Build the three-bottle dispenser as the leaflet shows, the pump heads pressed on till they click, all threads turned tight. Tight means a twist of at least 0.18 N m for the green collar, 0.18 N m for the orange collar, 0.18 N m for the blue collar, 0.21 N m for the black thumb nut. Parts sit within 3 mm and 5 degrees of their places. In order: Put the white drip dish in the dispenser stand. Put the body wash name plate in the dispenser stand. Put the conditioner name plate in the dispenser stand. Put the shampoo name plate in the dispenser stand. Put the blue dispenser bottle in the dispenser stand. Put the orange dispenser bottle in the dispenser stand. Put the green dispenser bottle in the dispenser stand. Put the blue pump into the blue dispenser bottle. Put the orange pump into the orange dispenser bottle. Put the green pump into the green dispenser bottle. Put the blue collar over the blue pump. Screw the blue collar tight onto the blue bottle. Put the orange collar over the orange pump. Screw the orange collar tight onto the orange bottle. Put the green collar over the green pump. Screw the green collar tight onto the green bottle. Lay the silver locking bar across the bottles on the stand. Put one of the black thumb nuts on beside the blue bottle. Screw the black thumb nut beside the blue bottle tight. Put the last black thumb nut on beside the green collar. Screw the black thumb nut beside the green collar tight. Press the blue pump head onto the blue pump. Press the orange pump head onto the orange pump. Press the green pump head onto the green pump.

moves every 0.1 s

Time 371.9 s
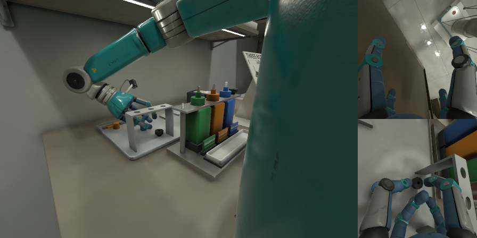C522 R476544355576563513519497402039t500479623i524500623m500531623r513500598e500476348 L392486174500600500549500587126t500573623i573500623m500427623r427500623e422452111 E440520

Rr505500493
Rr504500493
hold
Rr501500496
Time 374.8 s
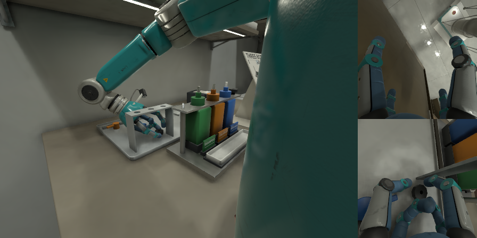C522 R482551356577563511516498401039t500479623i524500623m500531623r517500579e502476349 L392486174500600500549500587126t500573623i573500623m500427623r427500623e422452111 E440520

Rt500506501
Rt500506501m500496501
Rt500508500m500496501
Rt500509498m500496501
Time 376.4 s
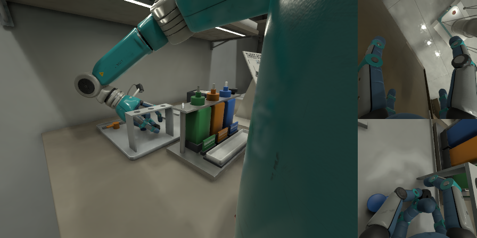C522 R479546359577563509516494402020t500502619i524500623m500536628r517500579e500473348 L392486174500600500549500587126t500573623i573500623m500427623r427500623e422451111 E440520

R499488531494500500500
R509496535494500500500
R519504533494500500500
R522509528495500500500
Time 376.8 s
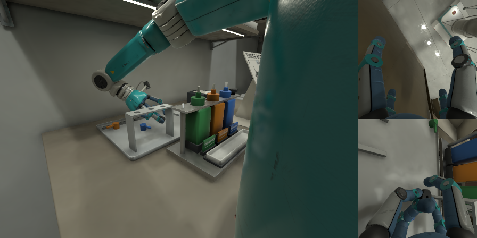C522 R483546373577563503516485402020t500502619i524500623m500536628r517500579e500476348 L392486174500600500549500587126t500573623i573500623m500427623r427500623e422452111 E440520

R519510520496499500500
R513509513
R507505506499500500500
hold
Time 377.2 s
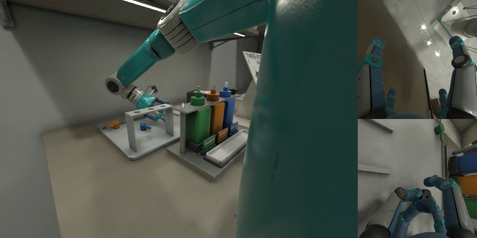C522 R487550379577563501516482403020t500502619i524500623m500536628r517500579e503479350 L392486174500600500549500587126t500573623i573500623m500427623r427500623e422452111 E440520

hold
hold
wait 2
R500501500497500499500
R501503500494500498500
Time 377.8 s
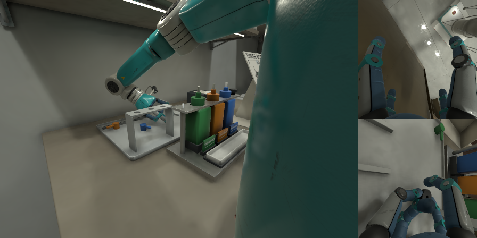C522 R487550378578563500516480403020t500502619i524500623m500536628r517500579e502481349 L392486174500600500549500587126t500573623i573500623m500427623r427500623e422452111 E440520

R501504500495500499500
R501504500
R501503499
R501501500
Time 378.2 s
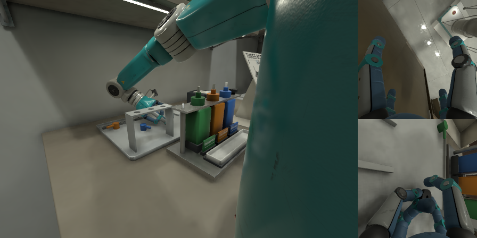C522 R487553378578562497516476404020t500502619i524500623m500536628r517500579e501484348 L392486174500600500549500587126t500573623i573500623m500427623r427500623e422452111 E440520

R500500500
R500500500
hold
hold
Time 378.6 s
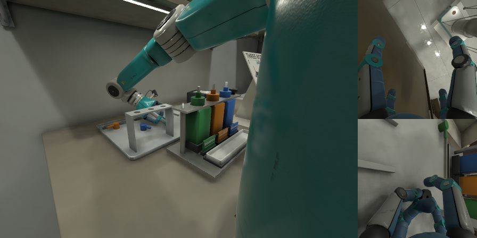C522 R487553379578562497516476404020t500503619i524500623m500536628r517500579e501484348 L392486174500600500549500587126t500573623i573500623m500427623r427500623e422452111 E440520

Rt500494501m500505499
Rt500495500m500504499
Rt500494500m500504499
R501499499t500492502m500504499
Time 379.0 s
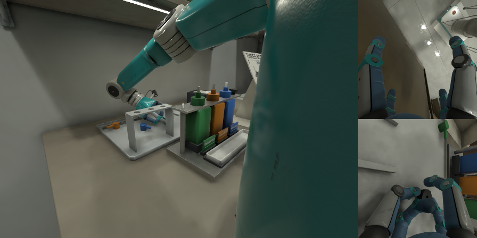C522 R487553378578562497516476404028t500498619i524500623m500539627r517500579e501484348 L392486174500600500549500587126t500573623i573500623m500427623r427500623e422452111 E440520

Rt500492504m500504499
Rt500493504m500504499
Rt500492504m500504498
Rt500490505
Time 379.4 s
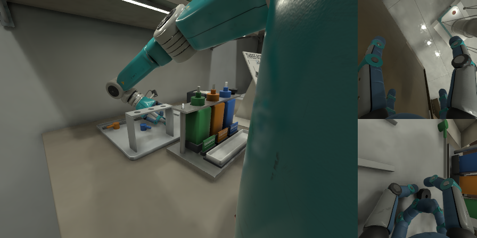C522 R487553378578562497516476404037t500493621i524500623m500543626r517500579e501484348 L392486174500600500549500587126t500573623i573500623m500427623r427500623e422452111 E440520

Rt500488506m500501499
Rt500487506m500499499
Rt500486505
hold
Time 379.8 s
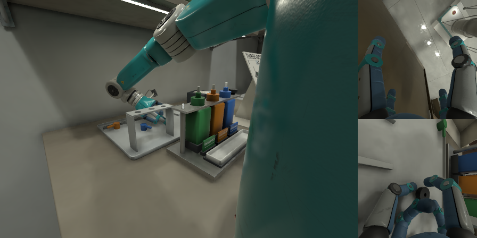C522 R487552378579562497516476404041t500489623i524500623m500543625r517500579e501484348 L392486174500600500549500587126t500573623i573500623m500427623r427500623e422452111 E440520

Rt500489503
Rt500491503
Rt500494502
R500499501t500484500i503500501m500484499r480500532
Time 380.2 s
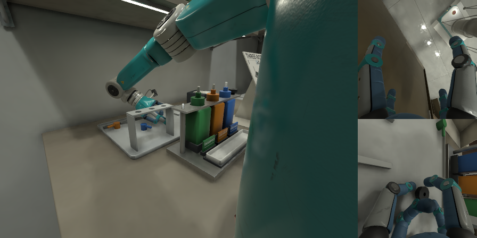C522 R487552378579562498516476404042t500488623i524500623m500543624r517500579e501484348 L392486174500600500549500587126t500573623i573500623m500427623r427500623e422452111 E440520

R498490501t500472499i512500500m500492499r450500543
R496482501499497501500t500465497i515500500m500498498r453500536
R496481501496491504500t500481498m500504499r457500518
R498485500492484507500t500496500
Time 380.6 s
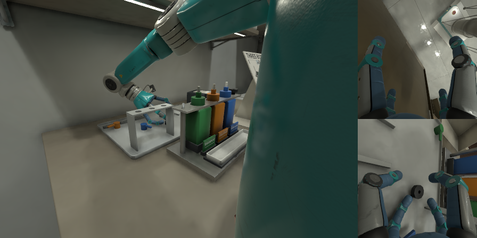C522 R486547379577564501522474406067t500456621i536500623m500537623r473500621e502479349 L392486174500600500549500587126t500573623i573500623m500427623r427500623e422452111 E440520

R501491502490477510500t500505502
R504496503488473511500
R505497503487472512500m500501500
R506497503487471512500
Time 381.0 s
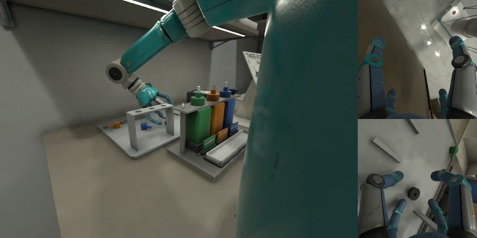C522 R486545380563576515559465427064t500461623i539500623m500538623r462500623e513468355 L392486174500600500549500587126t500573623i573500623m500427623r427500623e422452111 E440520

R507496503487471512500
R507496502487471512500
R506496501487472512500
R506496500486472511500
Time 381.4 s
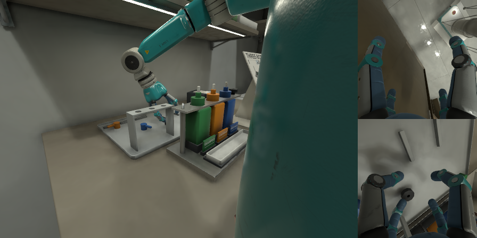C522 R488544381540589521589468468064t500461623i539500623m500539623r461500623e530461359 L392486174500600500549500587126t500573623i573500623m500427623r427500623e422452111 E440520

R506495499486472511500e535490502
R505495497486471511500e533490500
R503495493487471512500
R502496490488472511500
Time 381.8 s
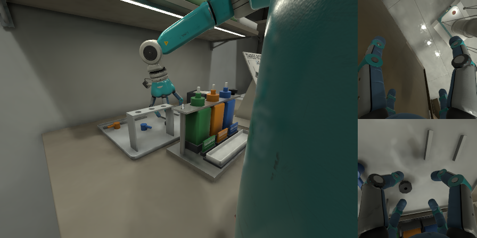C522 R489543380517598514597481514064t500461623i539500623m500539623r461500623e544458360 L392487174500600500549500587126t500573623i573500623m500427623r427500623e422452111 E440520

R501497489488474510500
R500498491490478508500
R500498494493484506500
R500498496495490504500
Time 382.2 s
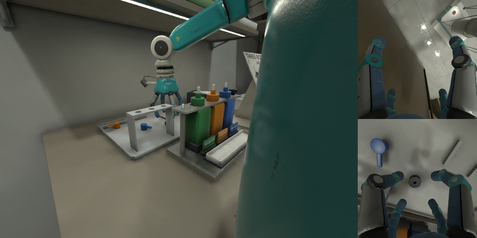C522 R489542376502600502588497547064t500461623i539500623m500539623r461500623e552458359 L392486174500600500549500587126t500573623i573500623m500427623r427500623e422452111 E440520

hold
hold
R501507499500500500500t500503500i498500500m500498500r502500500
R501514499500499500500t500505500i495500500m500495500r505500500
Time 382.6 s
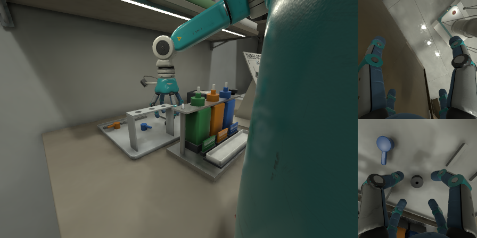C522 R489543375500600500586500550064t500461623i539500623m500538623r462500623e553458359 L392486174500600500549500587126t500573623i573500623m500427623r427500623e422452111 E440520

R501516500t500505500
R501513500t500505500i495500500m500495500r505500500
R501510499t500505500i495500500m500495500r504500500
R501507499t500505500i495500500m500495500r504500500
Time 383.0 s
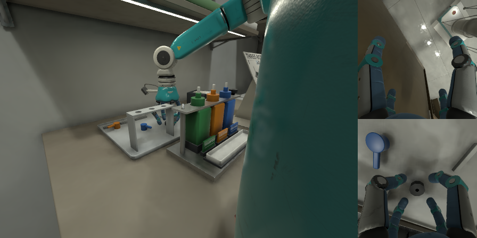C522 R489550375500600500586500551052t500468623i533500623m500533623r467500623e551461360 L392486174500600500549500587126t500573623i573500623m500427623r427500623e422452111 E440520

R500503500t500505500i495500500m500495500r504500500
Rt500505500i495500500m500495500r504500500
Rt500505500i495500500m500495500r504500500
Rt500505500i495500500m500495500r504500500
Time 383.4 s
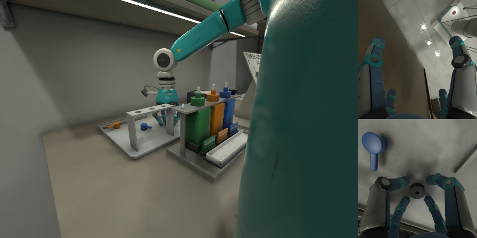C522 R489551375500600500586500551040t500474623i528500623m500527623r471500623e550461360 L392486174500600500549500587126t500573623i573500623m500427623r427500623e422452111 E440520

Rt500505500i495500500m500495500r504500500
Rt500505500i495500500m500495500r504500500
Rt500505500i495500500m500495500r504500500
Rt500505500i495500500m500495500r504500500
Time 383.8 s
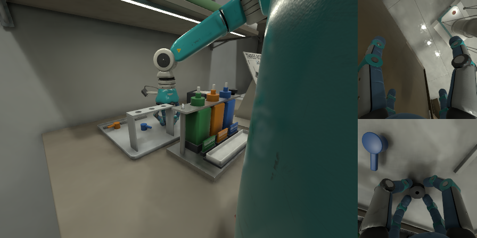C522 R489551375500600500586500551028t500480623i522500623m500522623r476500623e550461360 L392486174500600500549500587126t500573623i573500623m500427623r427500623e422452111 E440520

Rt500505500i495500500m500495500r504500500
Ri495500500m500495500r504500500
Rt500500499i495500500m500500499r504500501
Rt500499499i500500499m500500499r504500500
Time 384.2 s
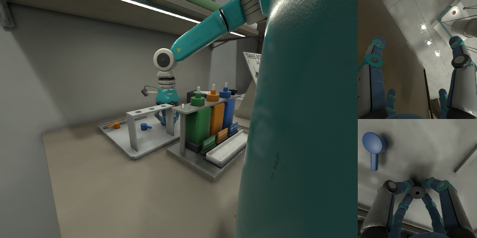C522 R489551375500600500586500551024t500482624i518500624m500520624r480500623e550461360 L392486174500600500549500587126t500573623i573500623m500427623r427500623e422452111 E440520

Ri500500499r505500500
Rt500508497i490500495m500489496r509500496
Rt500513495i482500492m500482492r515500492
Rt500514494i480500491m500480491r517500491
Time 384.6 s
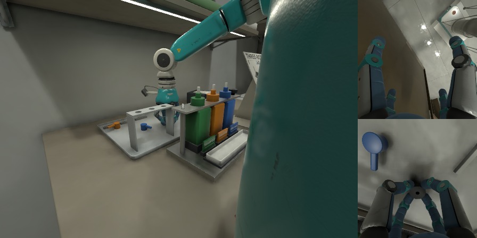C522 R489551375500600500586500551022t500484623i517500623m500519623r482500623e550461360 L392486174500600500549500587126t500573623i573500623m500427623r427500623e422452111 E440520

Rt500512494
hold
hold
R500490499502497501500
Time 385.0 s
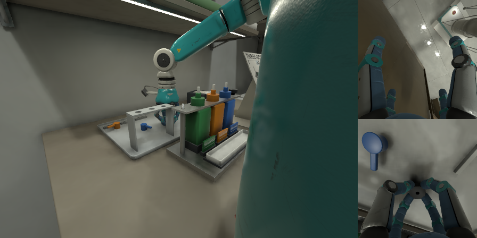C522 R489551375500600500586500551021t500484623i517500623m500518623r482500623e550461360 L392486174500600500549500587126t500573623i573500623m500427623r427500623e422452111 E440520

R500480498504492503500
R500471496507484506500
R500466494510477508500
R499462491511472508500
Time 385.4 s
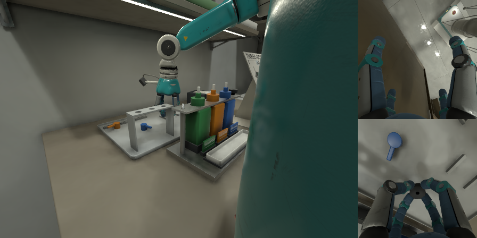C522 R488540374491599509572501569021t500484623i517500623m500518623r482500623e559457358 L392486174500600500549500587126t500573623i573500623m500427623r427500623e422452111 E440520

R500460488512469508500
R502461483511467506500t500514493i479500488m499480489r518500490
R505465478509466503500t500515492i477500487m499477488r520500489
R507471473506466499500t500517491i475500485m499475486r522500487
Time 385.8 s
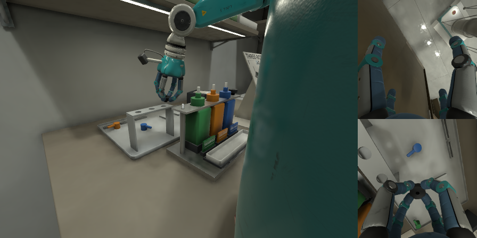C522 R489524367475595516532493594021t500484623i517500623m500518623r482500623e572453353 L392486174500600500549500587126t500573623i573500623m500427623r427500623e422452111 E440520

R509476470505465497500m499475486
R510480468503465495500m499476486
R511483467503465493500m499475486
R510485467502465493500
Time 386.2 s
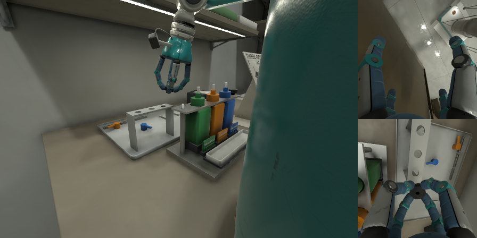C522 R493515353475596509480486597020t500484623i516500623m500518623r483500623e579452349 L392486174500600500549500587126t500573623i573500623m500427623r427500623e422452111 E440520

R510485466502465492500
R510486466502465492500
R510487467502465492500
R509489469502466491500
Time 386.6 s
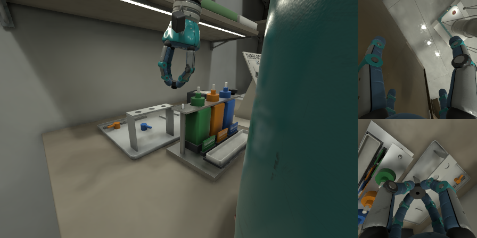C522 R498510339483599501432488573020t500484623i516500623m500518623r483500623e579451349 L392486174500600500549500587126t500573623i573500623m500427623r427500623e422452111 E440520

R508492471502466491500
R506496476501468492500
R505501482501472493500m499475486r521500488
R503506489501481495500m499475486
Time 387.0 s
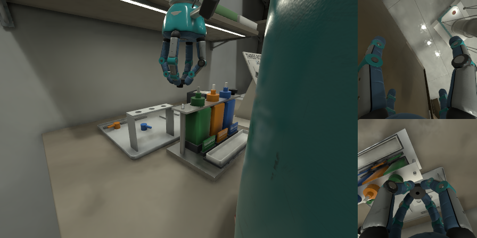C522 R502508328495600499406496533020t500484623i516500623m500518623r483500623e574450351 L392486174500600500549500587126t500573623i573500623m500427623r427500623e422452111 E440520

R502510494500490497500m499475486
R501507498500496499500m499475486
Rm498475486
Rm498475486
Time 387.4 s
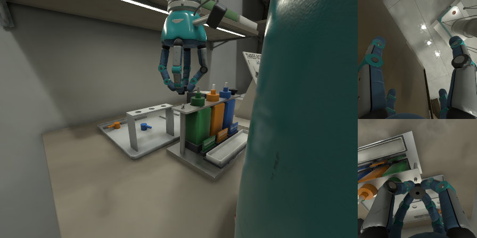C522 R502511327498600499403498523020t500484623i516500623m500518623r483500623e572450352 L392486174500600500549500587126t500573623i573500623m500427623r427500623e422452111 E440520

Rm498475486
Rm498475486
R501500500m498475486
R502501500499501499500m498475486
R503501500m498475486r521500489
R503501500499501499500m498475486
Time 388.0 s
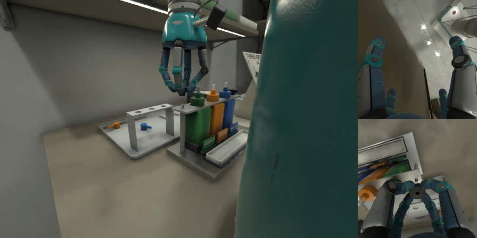C522 R503512327499600499403499525020t500484623i516500623m500518623r483500623e572450352 L392486174500600500549500587126t500573623i573500623m500427623r427500623e422452111 E440520

R502502500m498475486
R501504500t500517490m498475485
R500504500m498475485
R500504499i475500484m498475485
